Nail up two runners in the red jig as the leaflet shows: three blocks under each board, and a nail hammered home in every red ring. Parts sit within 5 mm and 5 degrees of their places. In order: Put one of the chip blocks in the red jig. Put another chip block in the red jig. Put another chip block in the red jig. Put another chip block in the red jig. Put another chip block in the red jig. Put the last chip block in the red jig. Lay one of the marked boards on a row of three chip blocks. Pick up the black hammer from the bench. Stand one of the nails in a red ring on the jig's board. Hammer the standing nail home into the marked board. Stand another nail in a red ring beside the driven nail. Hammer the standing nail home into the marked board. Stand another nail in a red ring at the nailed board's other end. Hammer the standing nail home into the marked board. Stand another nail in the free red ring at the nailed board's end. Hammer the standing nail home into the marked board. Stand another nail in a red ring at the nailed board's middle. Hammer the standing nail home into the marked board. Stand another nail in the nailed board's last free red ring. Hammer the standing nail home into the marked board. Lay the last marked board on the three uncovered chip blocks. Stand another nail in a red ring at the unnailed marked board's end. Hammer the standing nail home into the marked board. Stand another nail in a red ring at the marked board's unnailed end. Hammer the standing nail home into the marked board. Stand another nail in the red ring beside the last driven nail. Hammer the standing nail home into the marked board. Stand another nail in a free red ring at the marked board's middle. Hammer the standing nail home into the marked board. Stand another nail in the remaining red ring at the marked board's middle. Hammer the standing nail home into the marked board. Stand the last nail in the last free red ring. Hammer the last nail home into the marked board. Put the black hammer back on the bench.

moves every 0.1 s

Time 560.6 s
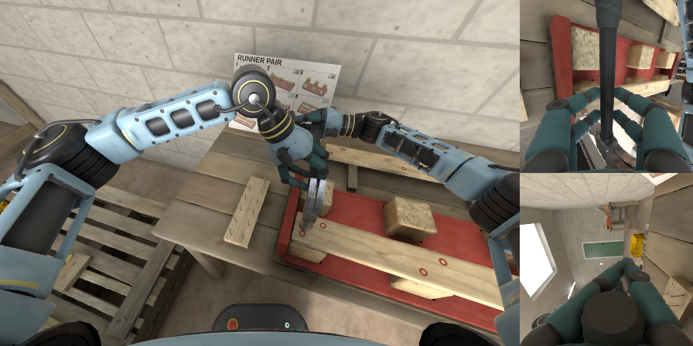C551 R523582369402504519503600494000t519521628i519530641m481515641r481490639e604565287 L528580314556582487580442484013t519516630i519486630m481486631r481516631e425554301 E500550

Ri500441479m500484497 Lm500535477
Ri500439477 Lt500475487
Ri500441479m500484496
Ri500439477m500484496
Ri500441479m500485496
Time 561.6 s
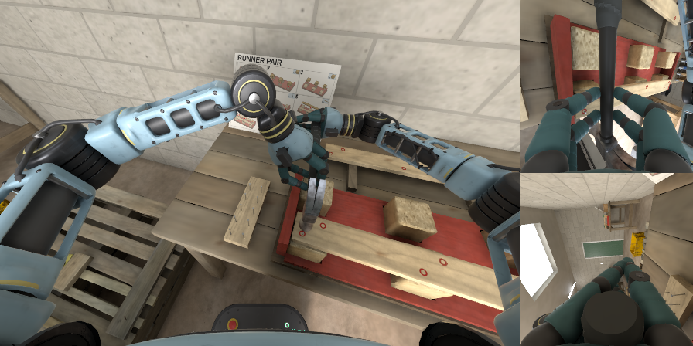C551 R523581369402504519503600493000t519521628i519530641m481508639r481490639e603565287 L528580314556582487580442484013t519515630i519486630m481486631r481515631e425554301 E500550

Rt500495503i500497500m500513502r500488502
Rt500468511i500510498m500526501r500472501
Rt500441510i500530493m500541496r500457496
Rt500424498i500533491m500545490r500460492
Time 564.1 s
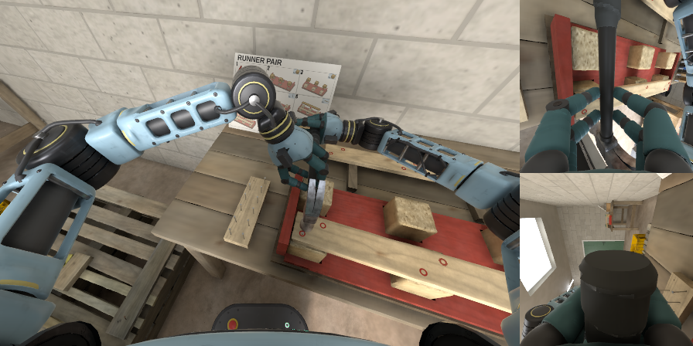C551 R521581362402503519503600500000t519516631i519526641m481518641r481484640e607565283 L528580314556582487580442484013t519515630i519486631m481486631r481515631e425554301 E500550

R499499498i500483498m500488499r500511499
Rt500517487i500482499r500503500
Rt500519486i500479498m500496499
Rt500522484m500498500
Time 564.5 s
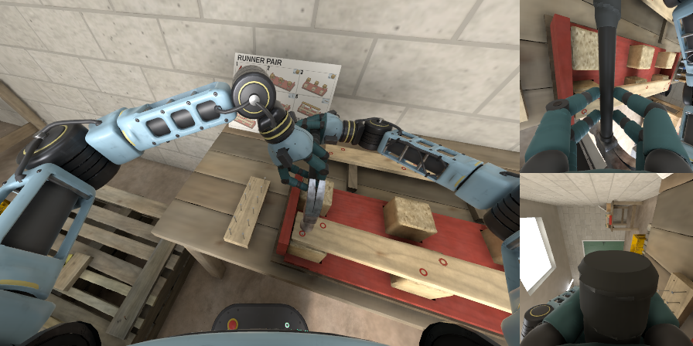C551 R521581362402503519503600501000t519518630i519528641m481511640r481489640e607565283 L528580314556582487580442484013t519515630i519486631m481486631r481515631e425554301 E500550

Rt500524481i500474496
Rt500526480i500472496m500497499
Rt500526478i500469495 Lt500477489m500536476r500464476
Rt500527477i500466494m500495499
Rt500529475i500464493
Rt500530473i500462492
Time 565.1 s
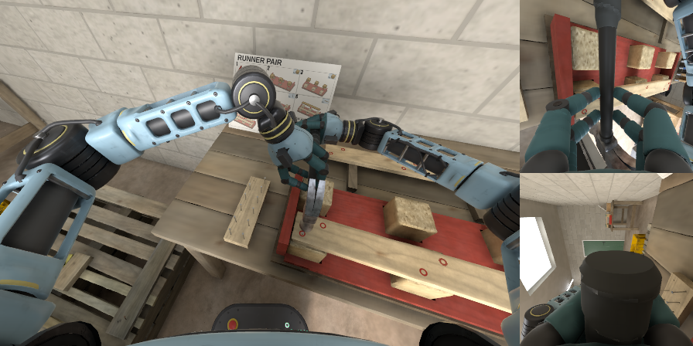C551 R522581362402503519503600501000t519521628i519531641m481510640r481489640e607565283 L528580314556582487580442484013t519515630i519486631m481486631r481515631e425554301 E500550

Rt500530472i500459491
Ri500456490
Rt500530471i500454489
hold
Rt500531470i500450486m500497499
hold
Rt500531469i500446483
hold
Rt500532468i500442480m500497499
Rt500532467m500499500
Ri500442480
Rt500533466
Rt500533465i500441479m500498500
Rm500498500
hold
Rm500499500
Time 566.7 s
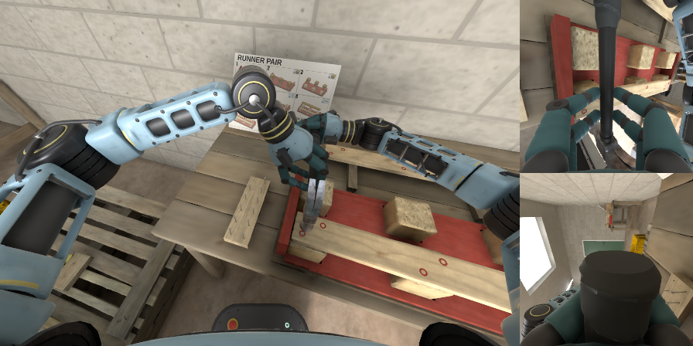C551 R521581362402503519503600501000t519520629i519529641m481511640r481489640e607565283 L528580314556582487580442484013t519515630i519486631m481486631r481515631e425554301 E500550

Rm500499500
hold
Ri500440477
Ri500441479
Rm500497499
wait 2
Ri500440477m500495498
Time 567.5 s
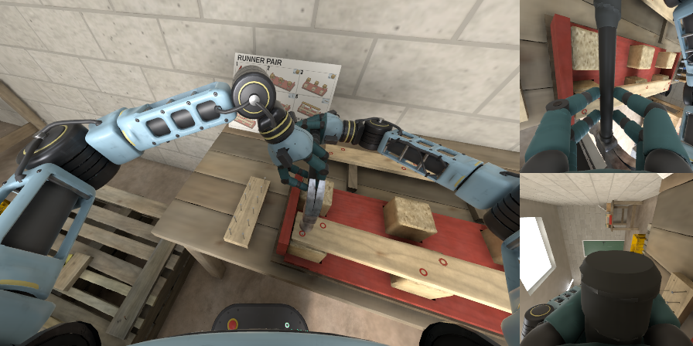C551 R522581362402503519503600501000t519520629i519529641m481509639r481489640e607565283 L528580314556582487580442484013t519515630i519486631m481486631r481515631e425554301 E500550

Ri500441479
Rm500495498
hold
Ri500440477m500499500
Ri500441479
Lt500478490
hold
Ri500440477
Ri500441479
hold
Rm500500501
Ri500440477
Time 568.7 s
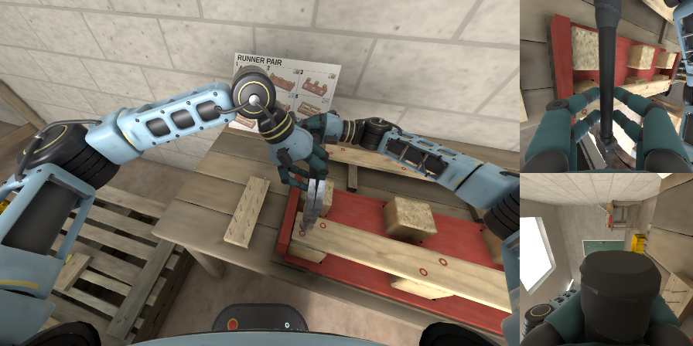C551 R522581362402503519503600501000t519520629i519529641m481509639r481489640e607565283 L528580314556582487580442484013t519515630i519486630m481486631r481515631e425554301 E500550

Ri500441479m500499500
Rm500501500
Rm500501500
Ri500440477m500500501
Ri500441479
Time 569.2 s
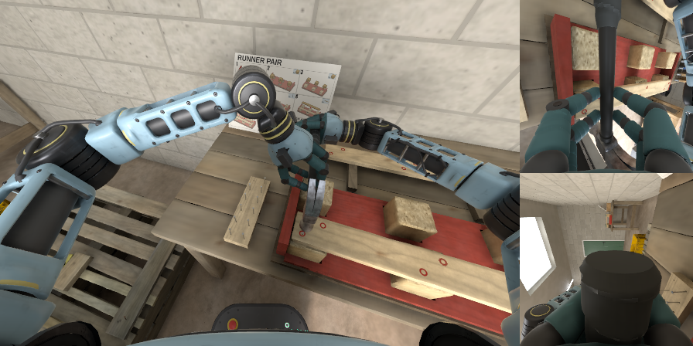C551 R522581362402503519503600501000t519520629i519529641m481512640r481489640e607565283 L528580314556582487580442484013t519515630i519486630m481486631r481515631e425554301 E500550

hold
Rm500499500
Rm500499500
Ri500440477
Ri500441479
Rm500497500
hold
Ri500440477 Lt500480492i500533480m500533479r500466479
Ri500441479m500496499 Lt500491497i500516493m500517493r500483493
Lt500501500i500499500m500499500r500501500
Rm500496499 Lt500503500i500498500m500498500r500503500
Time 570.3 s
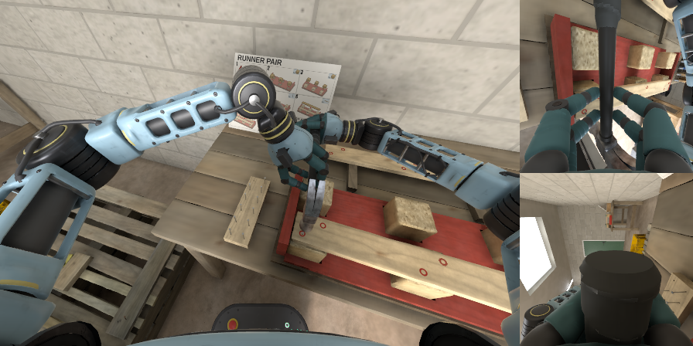C551 R522581362402502519503600501000t519520629i519529641m481513640r481489640e607565283 L528580314556582487580442484015t519516631i519484631m481484631r481516631e425554301 E500550

Rm500494498 Lt500505500i500496500m500497500r500505500
Rt500534465i500440477m500494498 Lt500511500i500489499m500489499r500511500
Rt500534464m500494499 Li500489500m500489500r500510500
R499498498496500500500m500493498
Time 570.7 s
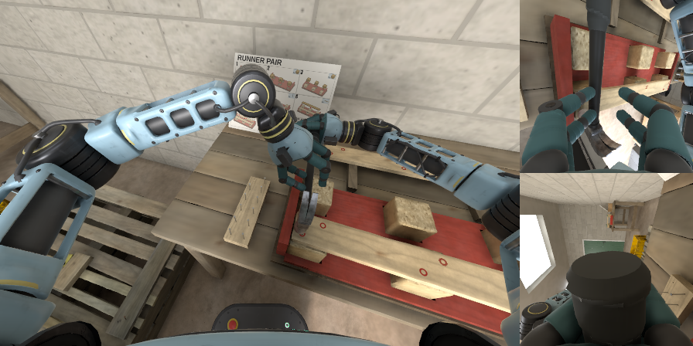C551 R521582362402502519502600504000t519519629i519528641m481513639r481489640e607566283 L528580314557581487580442484034t519525631i519475631m481476631r481524631e425554301 E500550

R499498498i500442479m500492499
hold
Rm500491499
Ri500442479m500491498 L491492500
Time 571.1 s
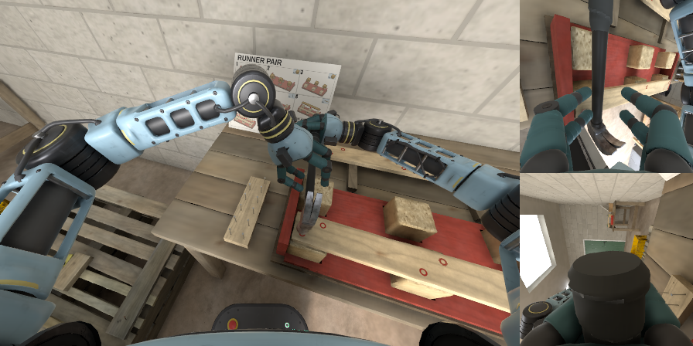C551 R522582362402501519502600504000t519520629i519529641m481513640r481489640e607566283 L528580314556582487580442484039t519527631i519472631m481472631r481528631e425554301 E500550

Ri500440477 L481482502t500503500i500497500m500497500r500503500
Ri500442479m500489498 L473473503499498500500t500511500i500490500m500490500r500510500
Ri500440477m500490498 L472470502497496500500m500490500r500510500
Ri500442479 L477480498494491501500
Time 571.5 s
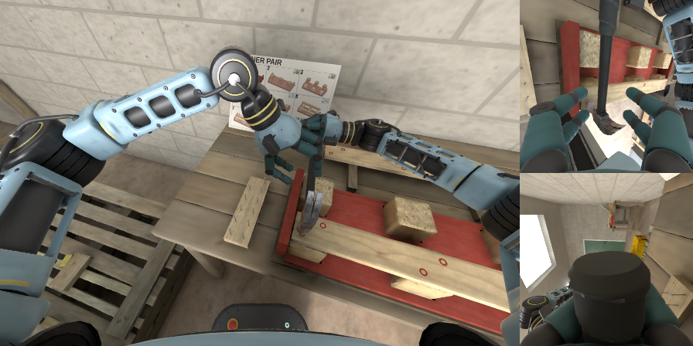C551 R521582362402501519502600504000t519520629i519529641m481512640r481489640e607566283 L520572315557581488580442486054t519536631i519465631m481465631r481534631e420551299 E500550

Ri500440477 L484495494491486502500
Ri500442479m500490498 L489507490488483503500e486500496
Ri500440477 L491512489487481503500e487500495
Ri500442479 L491513489487481503500
